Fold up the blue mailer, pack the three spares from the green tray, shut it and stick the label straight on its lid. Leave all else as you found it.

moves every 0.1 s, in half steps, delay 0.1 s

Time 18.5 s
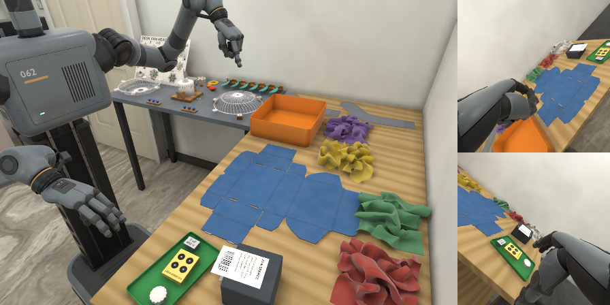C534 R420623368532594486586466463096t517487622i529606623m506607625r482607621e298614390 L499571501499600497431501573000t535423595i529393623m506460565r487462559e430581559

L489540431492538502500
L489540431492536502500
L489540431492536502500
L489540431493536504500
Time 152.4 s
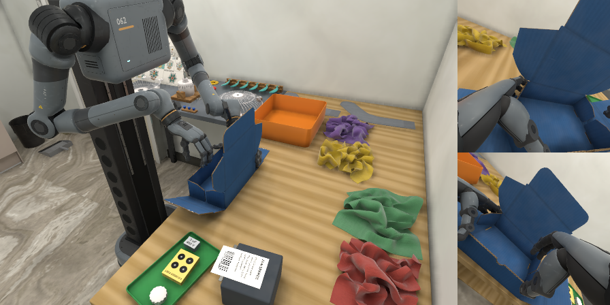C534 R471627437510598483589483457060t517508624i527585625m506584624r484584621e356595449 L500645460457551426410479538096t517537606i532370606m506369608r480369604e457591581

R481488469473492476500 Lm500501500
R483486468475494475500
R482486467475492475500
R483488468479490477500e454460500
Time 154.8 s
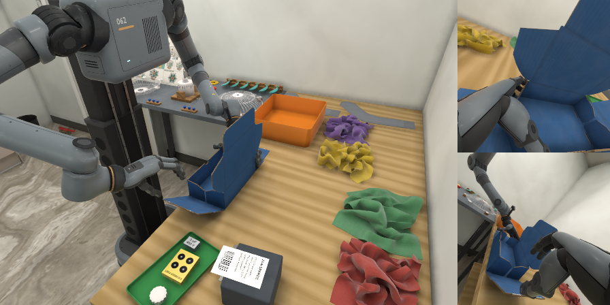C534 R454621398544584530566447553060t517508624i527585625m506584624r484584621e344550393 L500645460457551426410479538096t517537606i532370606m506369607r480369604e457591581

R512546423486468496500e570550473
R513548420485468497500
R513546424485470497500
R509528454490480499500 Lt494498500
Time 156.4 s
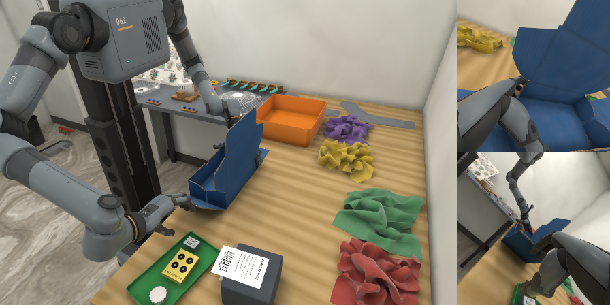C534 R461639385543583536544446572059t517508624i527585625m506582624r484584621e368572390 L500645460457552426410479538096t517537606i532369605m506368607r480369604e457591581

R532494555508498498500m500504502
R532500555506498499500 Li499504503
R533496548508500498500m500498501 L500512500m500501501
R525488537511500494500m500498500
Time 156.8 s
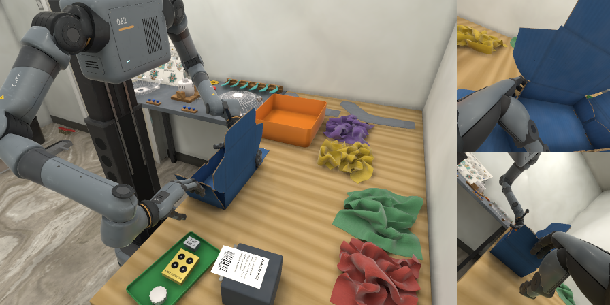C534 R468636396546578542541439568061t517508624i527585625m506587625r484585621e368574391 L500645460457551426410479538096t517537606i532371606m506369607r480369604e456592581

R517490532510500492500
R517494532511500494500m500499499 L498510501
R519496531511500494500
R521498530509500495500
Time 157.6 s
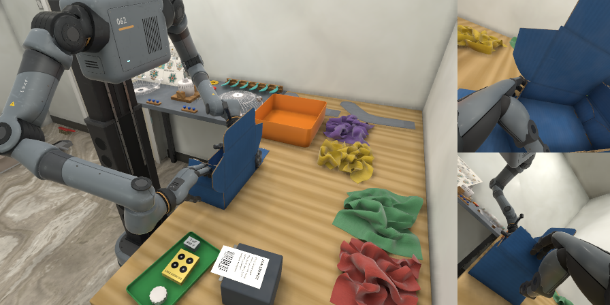C534 R476634411551570550537430561059t517508624i527583625m506585624r484585621e371580395 L500645460457551426410479538096t517537606i532371607m506369608r480369604e456591581

R520512532493500504500 Li500502501
R519518531488500507500m500499500
R517522527481500511500t500502500i500499500 Li500501501
R514522522476500515500i500499500m500497500r500498500
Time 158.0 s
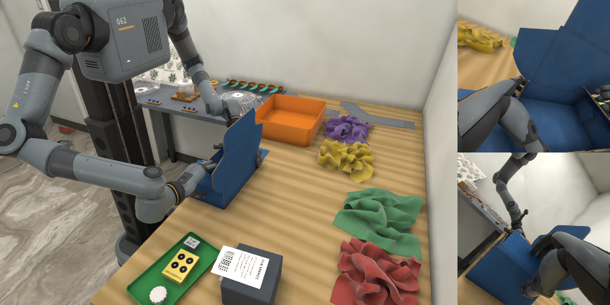C534 R480637417548575545539436566058t517509624i527583625m506584624r484585621e372581395 L500645460457551426410479538096t517537606i532371606m506369608r480369604e457591581

R511522517471500518500t500502500i500498500m500499500
R509520513469500519500t501511499i499493500m500496500r500496500 Lm500500499
R508518510468500517500t501523497i499486499m500493499e517462464
R506518506468500517500t501518498i499490499m500495499r501494500
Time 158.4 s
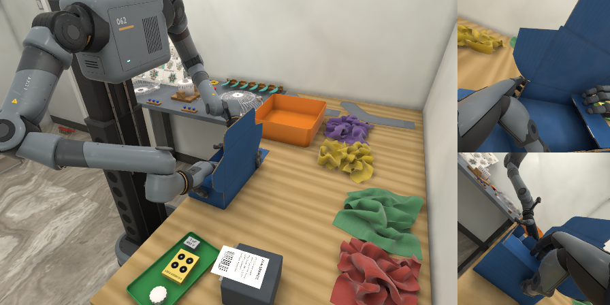C534 R482642420537589528546457577050t517514624i527580625m506581625r484582621e374576390 L500645460457551426410479538096t517537606i532370606m506369607r480369604e457591581

R505516504470502516500t501512499i499491499m500495500r501493500
R504516507473502513500t501505499i500495499m500498500r501493500
R503518505474500507500
R502518504477500504500t501505500 Lm500500501
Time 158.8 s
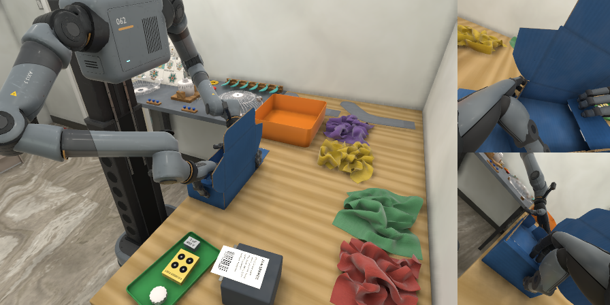C534 R482645420527596507550480584039t516519623i526573624m506576624r485574621e378569384 L500645460457551426410479538096t517537606i532370606m506369607r480369604e457591581

R499516503479502500500t501510499i500495500m500496500r500496500 L500510500
R498516501480502497500t501511499i500495500r500496500
R497518499480500497500t502513498i500494500m500495500r500496500
R498518501479500495500t502514497i500494499m500496499r500496500 Li499503501
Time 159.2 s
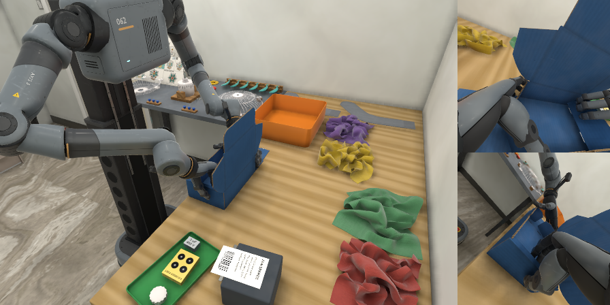C534 R482647420528596491551493586032t516523623i526569624m506572624r485570621e378569385 L500645460457551426410480538096t517537606i532370606m506368607r480369604e457591581

R496516502479502491500t502514497i500493499m500496499r500496500 L500512500
R496516500481502485500t502514497i500493499m500496499r500496500
R493516499481500481500t502515497m500496500
R493516499481498478500t503515497i500495499m500496500r500498500
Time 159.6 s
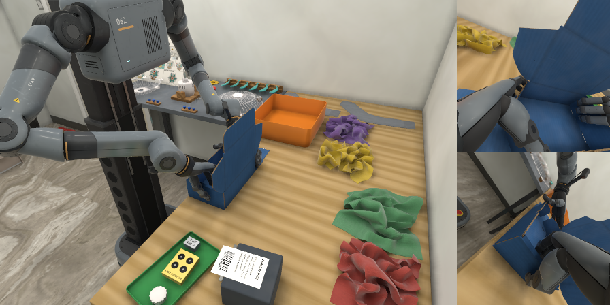C534 R481649418536590476552502586021t516528622i525563623m506567623r486566621e373573389 L500645460457551426410479538096t517537606i532371606m506368607r480369604e457591581

R495514498487500480500t503516496i500495499m500496500r500497500 Lm500501500
R496512497493500483500t503516496i500494499m500496500r500497500 Li500501501
R496510497501500486500t503517495i500493498m500496499r500497500 Li500501502
R498508496505500488500t504517494i499493498m500496499r500497500
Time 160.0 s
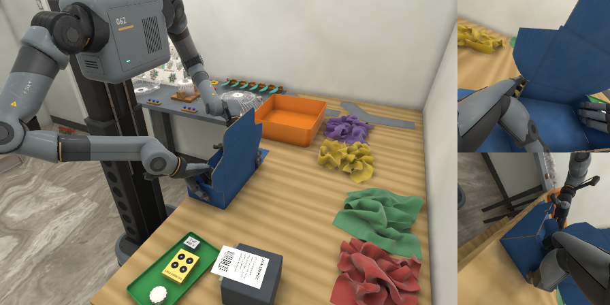C534 R480650418548582470551501586012t515533622i525559623m506563623r486562621e366577395 L500645460457551426410479539096t517537606i532371606m506369607r480369604e457591581

R498508496509502491500t504518494i499493498m500496499r500497500
R499506498510502490500t505518494i500493498r500497500
R499506498509500491500t505518494i499493498m500497500
R500506496509500491500t505519493i499491497m500497499r500495498
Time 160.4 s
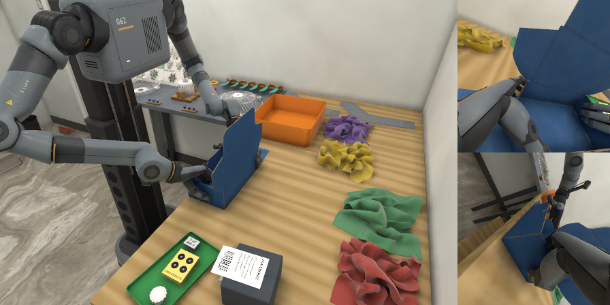C534 R480650417555579474552492585005t515536621i524557622m506559622r486560622e363575394 L500645460457551426410479538096t517537606i532370606m506369607r480369604e457591581

R500506496509500491500t505520493i499490497m500495499r500494498
R499506494510500492500t506522491i499489496m500494498 Lt494497500
R499506494511502492500t506523491i499488496
R501506493511502492500t507524490m500493497r501492497
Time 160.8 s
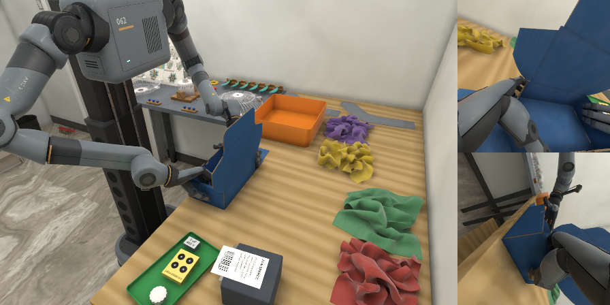C534 R479650417561577480550483585004t515537621i524556623m506559623r486560622e364572391 L500645460457551426410480538096t517537606i532370606m506369607r480369604e456591581

R501508493511502492500i499488495m500492497
R501508493511502492500t507525489i499487495m500492496
R501508493512502493500t508526489m500491496r501490496
R500508491512502493500
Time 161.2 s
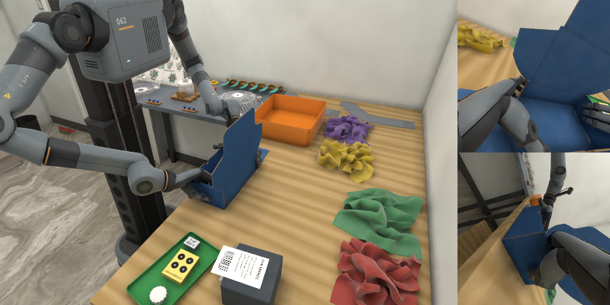C534 R479650417565574486549473583003t514537621i524555623m506559624r486562623e366568388 L500645460457551426410479538096t517537606i532370606m506369607r480369604e456591581

Rt509528487i499487494m500490495r501488495
R502508492504502498500 Lt494498500
Li500502501
hold
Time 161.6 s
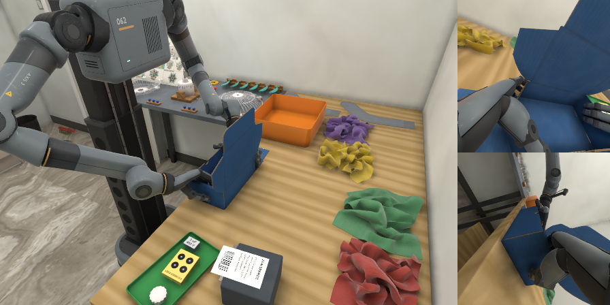C534 R479650417567573489548468582003t514537621i524555623m506559624r486563623e369566385 L500645460457551426410480538096t517537606i532370606m506369607r480369604e456591581

Rt510526489i499488495
R501514493t510522491i499490496m500491495
R501520493t509518493i500492497r501488495
R501524493t509516495i500494498m500492496
R501530493t510514496i500495498r501489495
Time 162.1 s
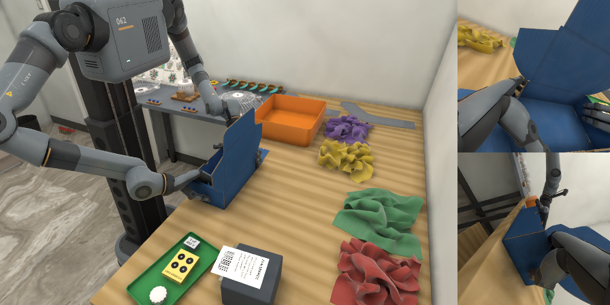C534 R479650417568573489548468582004t514537621i524555623m506559624r486563623e369566385 L500645460457551426410480538096t517537606i532370606m506369607r480369604e457591581

R501532493t505515495i499493497m500496499r501492497
R500532491r501493497
R498534492t504515495r500494498
R501532493t506513496i500494497
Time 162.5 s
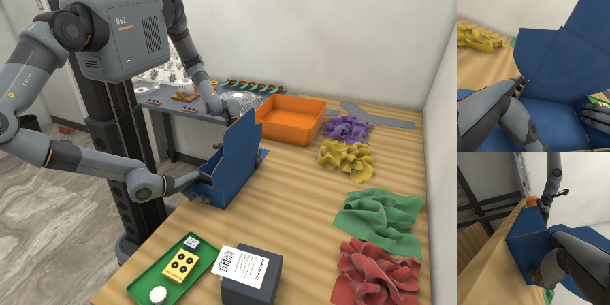C534 R479651417569572489547467582004t512537621i524556623m506560624r486564622e369567386 L500645460457551426410480538096t517537606i532370606m506369607r480369604e457591581

R501532493r500494498 Lm500500501
R501534493i500494498
R501534493t507512497 L502514499
R501534493
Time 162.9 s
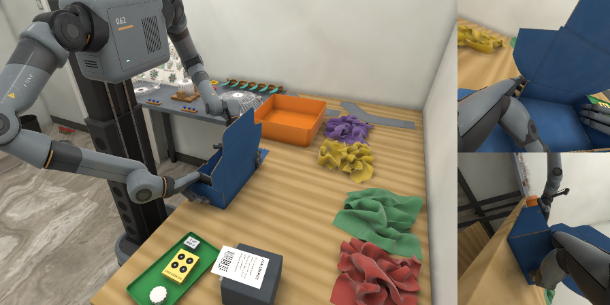C534 R479652417568572489548467581004t511537621i524556623m506560624r486564622e370568386 L500645460457551426410480538096t517537606i532370606m506368607r480369604e457591581

Lm500501500
hold
hold
R498528492 L502510499503500501500m500501501
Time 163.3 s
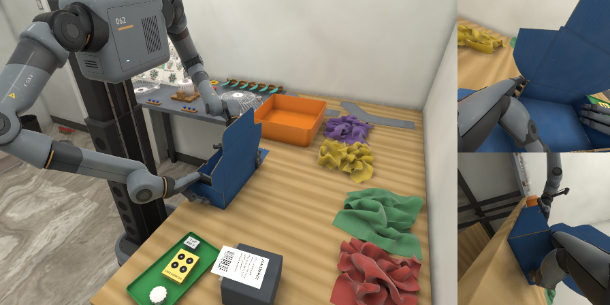C534 R479653417568573489548467581004t511537621i524555623m506560624r486564622e370568386 L500645460457551426410480538096t517537606i532370606m506368607r480369604e457591581

R496524493 L504506498506502506500
R496520493 L504504500505502509500
R492516493 L501500502505502509500t497498500
R479516495 L486502503t499499500m500502500
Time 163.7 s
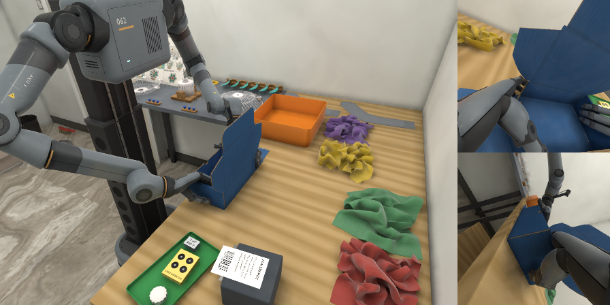C534 R479652417568573489548467581004t512537621i524556623m506560624r486564622e370568386 L500644460454551428411474539096t513535607i532371607m506369608r479369603e459591581

R462516498 L469504506502500504500t502501499
R453514501 L457504505t504503498i500499500m500501500
R452514499 L455506506t504503498
R454514500 L457506505t503503498i500499499
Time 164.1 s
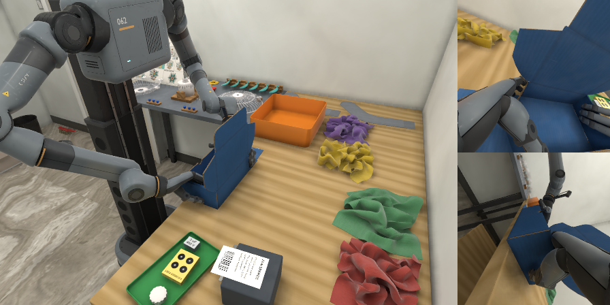C534 R473652418568573489548467581004t512537622i524556623m506560624r486564622e366566386 L493644461453551428412473538096t515535608i532371607m506370608r479369604e455591583

R459514500 L462506505
R474514498 L477506504
R486514496 L491506500r500501501
R494514494 Lm500499500
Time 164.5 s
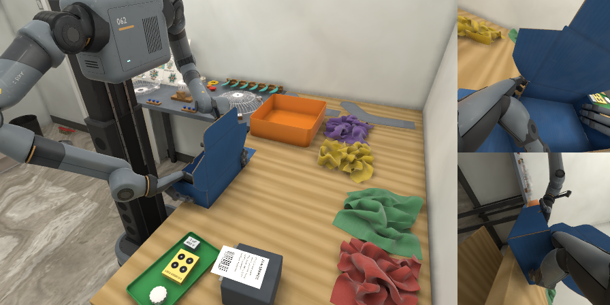C534 R466652418568573489548467581005t512537622i524556623m506560624r486564622e361563387 L487644462453552428412473538096t517536607i532371606m506369607r479369604e448591584

hold
R500500500500500500500 Lr500501501
hold
hold
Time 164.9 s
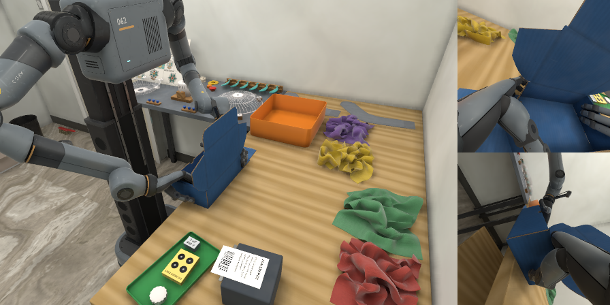C534 R466652419567573490548468582005t512536622i524556623m506560624r486564622e361563387 L487644462453552428412473538096t517536607i532370606m506368607r479369604e447591583

R503502496 Lr500502501
Rt504511496i500495498m500497498r500495498
R500508496t502505499i500498499m500499499r500498499 L504500503502502508500
R496512493501502502500t500499500i500501500m500501500r500501500 L509496504503504514500
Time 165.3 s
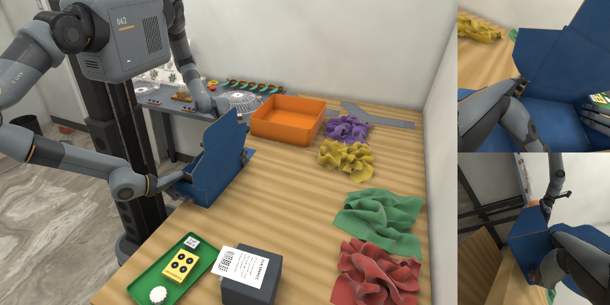C534 R466652419568573489548468582005t512537622i524556623m506560624r486564622e360563387 L487644462453552428412473538096t517536607i532370606m506368607r479369604e447591583

R496512493i500501500m500501500r500501500 L520492516505506513500
Rt501497500i500501500m500501500r500501500 L531492531504508507500
R497510495t500497500i500502500m500502500r500501500 L535490543504508503500
R497506495t500495500i500505500m500504500r500503499 L531482545503510501500r500499499
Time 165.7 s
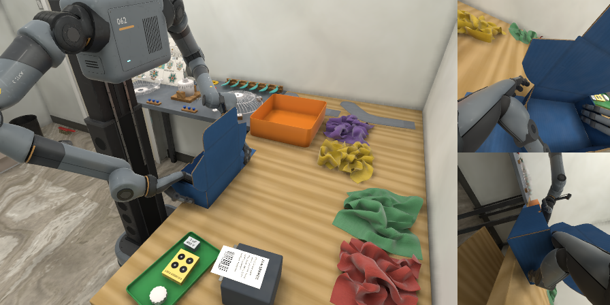C534 R466653418567574489549467581009t512535622i525558624m506562625r486567622e361563387 L492642467446550432416466542096t517536607i532370606m506368607r480371605e458586588

R497488495t502494501i501508500m500505500 L525464555506516494500
R500464496t503495502i501509501r500501499 L519448567512522489500
R502444499t504496501i500505501r500499499 L512442571514524483500r500499500
R501434502 L504448566513522482500e537394543
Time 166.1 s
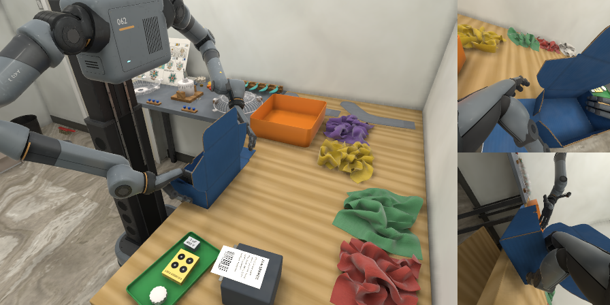C534 R466648418567574489549468581022t514528623i525567624m506567625r485569621e359560387 L496634481441558443420468550096t517536607i532370606m506368607r480370604e470571598

R500438504501498502500t502499500 L489466547510516476500e503434530
R500446504503498505500 L476486527509510470500
R503462510506496515500 L468498513508506468500
R505480518510492526500 L465504508507506467500
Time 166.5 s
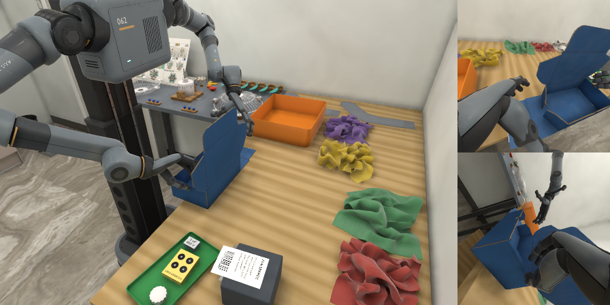C534 R466635419564576491549468581024t517527623i525567625m506567625r486568621e355552385 L494629490449573454420480556096t517536607i532370606m506368607r479369604e471557605

R508488519509492529500 L467506507507504467500
R507492517509492529500 L470506507506504469500
R505494518510492526500 L472506506506504474500
R503494514508494523500 L475504504505502477500
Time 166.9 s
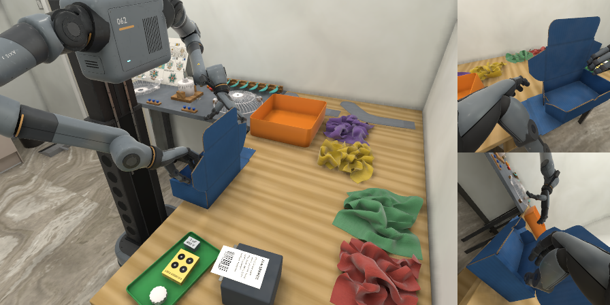C534 R467633423547588500550473582024t517527623i525567625m506567625r486568621e366543378 L488630492467585459418497558096t517536607i532370606m506368607r479369604e453564607

R503496514507496521500 L478504505504502477500
R503494514507496521500 L480504504502502483500
R505494513507494521500 L488502502501502490500
R508494514507494521500
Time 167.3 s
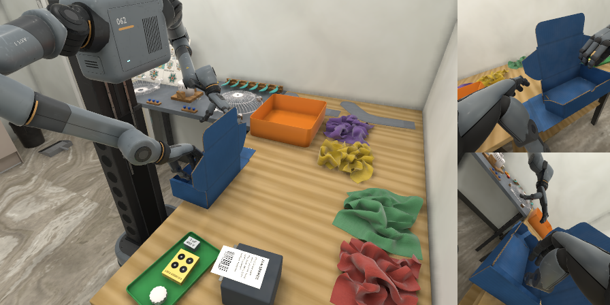C534 R466632426532594507552477582024t517527623i525567625m506567625r486568621e381533372 L484630493480590461419507558096t517536607i532370606m506368607r479369604e440567606

R508496514508494523500e597444497
R506496519510492526500
R502496517508492527500
R501496506503494519500
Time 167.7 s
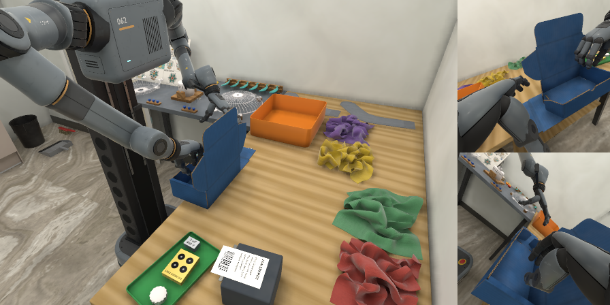C534 R467631430514598514551481584024t517527623i525567625m506567625r486568621e402520371 L484631493481590462419508559096t517536607i532370606m506368607r479369604e439567606

hold
hold
R498500501500500500500
R500500500
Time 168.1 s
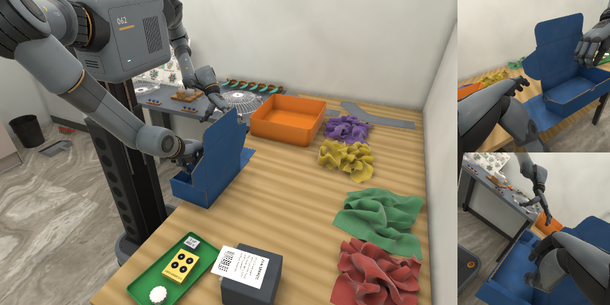C534 R467631430508599515551483584024t517527623i525567625m506567625r486568621e412515374 L484631494481590462419508559096t517536607i532370606m506368607r479369604e439567606

hold
hold
hold
hold
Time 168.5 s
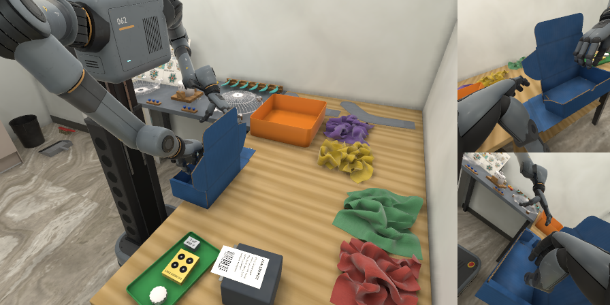C534 R467631430508599515551483584024t517527623i525567625m506567625r486568621e412515374 L484631494481590462419508559096t517536607i532370606m506368607r479369604e439567606

hold
Lt500498502i500503504m500502502
L501500502t500491508i499508509m500508507r500504504
Lt500484512i498515513m500512510r501508508
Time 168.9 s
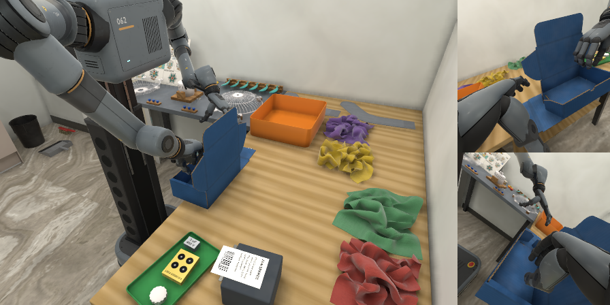C534 R467631430508599515551483584024t517527623i525567625m506567625r486568621e412515374 L484631493481590462419508559096t517536607i532371608m506369608r480369604e439567606

Lt500481512i498517512m500521514r502518514
Lt500485508i498516509m500516510r502520513
Lt500491504i499511505m500512507
Lt500495502r501508504
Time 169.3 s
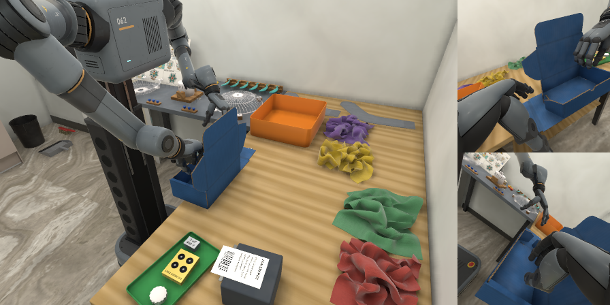C534 R467631430508599515551483584024t517527623i525567625m506567625r486568621e412515374 L484631494481590462419508559096t517516620i529390622m506389623r482388619e439567606

hold
R505500509t500496500i500504500m500504500r500503500 L503502501501500497500t500494502i499508501m500505500r500505501
R523500538504500498500t500490500i501509500m500509500r499509500 L511510503505504488500t500489502i499513501m500510500r501510500
R538500566509500495500t500486500i501513500m500513500r499512500 L517518507510510476500t500485501i499515501m500512500r501512500
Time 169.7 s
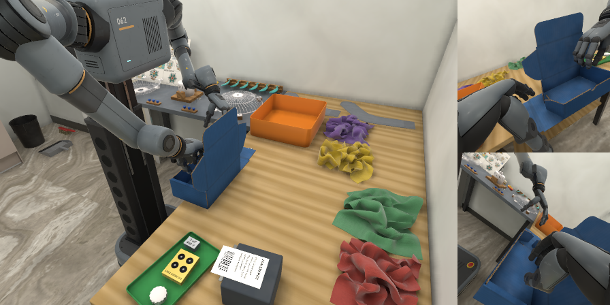C534 R468631432509598515551483584027t517525623i526569625m506569625r485569621e412515373 L485631494482591462420509559096t517511623i529399624m506395624r482395621e439567606

R547500577511500494500r499510500 L522522506511512471500t500487500i499506500m500513500r501511500
R548500579509500495500 L522522506510512472500t500496500i500505500m500506500r500505500
R548500579508500493500 L522522506510512472500t500497500m500505500r500505500
R549498581510500492500 L523524508511510471500t500496500m500501500r500504500
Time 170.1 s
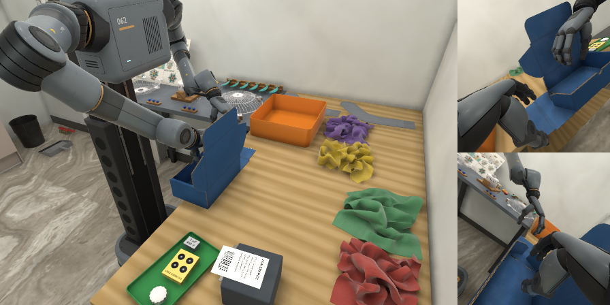C534 R478631449512597522550475583051t517513623i527580625m506581625r484581621e414528373 L490636495499596470428520567073t517498624i528410625m506408624r483407621e437570604

R547500577510500492500 L520528507511510474500t500490500i500504500m500502500
R544504572508500493500 L517534507509510479500t500498500i500502500r500502500
R535518556506500494500 L512544505506506485500t500502500i500500501m500502500
R524534539504500495500 L508554502503502489500i500498500m500502500
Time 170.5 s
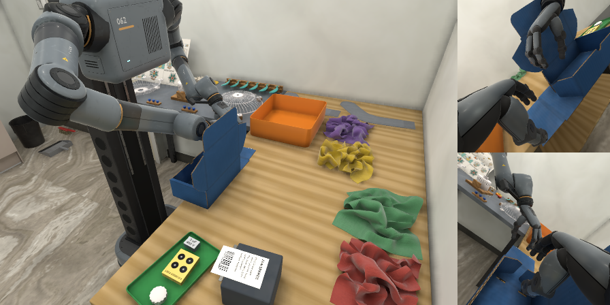C534 R488631466516595528548468582052t517512623i527581625m506581625r484581621e416547376 L494643497515596477438527573064t517492624i527413624m506409624r484410621e433574600

R511550519 L503564501502502495500i500499500
R502558504 L498562501
R499562498 L498548501
R500556500502500499500 L500530500
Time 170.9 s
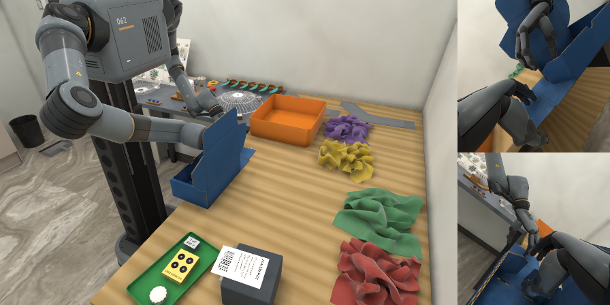C534 R490643469517594529548466581052t517512623i527581625m506581625r484581621e419557381 L495656497518596478439528574067t517495624i527412625m506411624r484411621e427580593

R498534501 L501514502
hold
L499512503m500500502
hold
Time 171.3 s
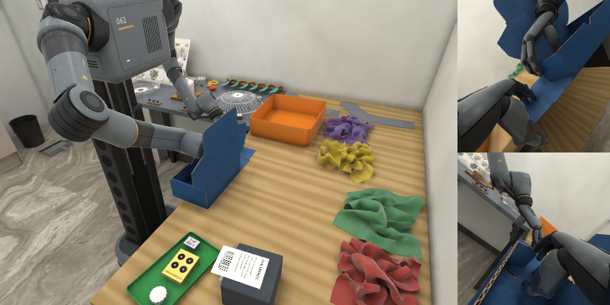C534 R490649470517594530547465581052t517512623i527581625m506581625r484581621e421561383 L495657497519595477440530574068t517495624i527411625m506411623r484411621e425582591

hold
R501500497 Lm500500502
R496500489 Lm500500502
R490500478
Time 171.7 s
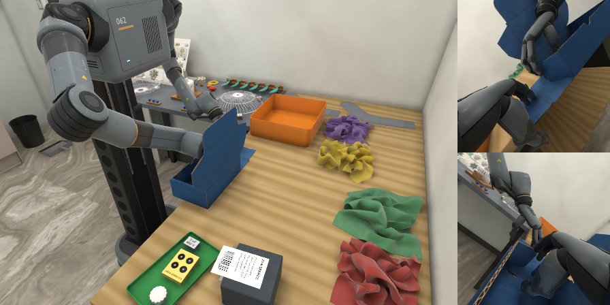C534 R490648469517594530548465581052t517512623i527581625m506581625r484581621e421561383 L495657497519595476440531574068t517495624i527411625m506411624r484411621e424582591

R487500475 Lm500500502
R486502474
R487502473 Lm500500502
R489502472
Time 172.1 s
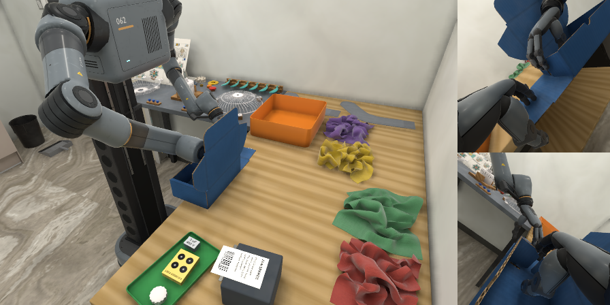C534 R487648464518594530547465581052t517512623i527581625m506581625r484581621e419557381 L495657497520595476440531574068t517495624i527411625m506411624r484411621e424582591

R487506473
R488508474
R494506485
hold
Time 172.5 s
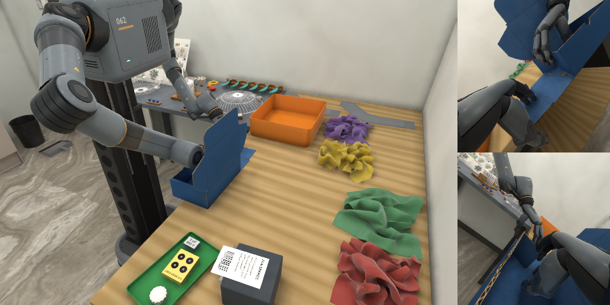C534 R484649458517594530548466581052t517512623i527581625m506581625r484582621e418553379 L495657497520595476440531574068t517495624i527411625m506411624r484411621e424582591

R502500499
Ri500499500 Lm500500502
R502502499
R502506499
R502510499 Lm500500502
R502512499r500499501
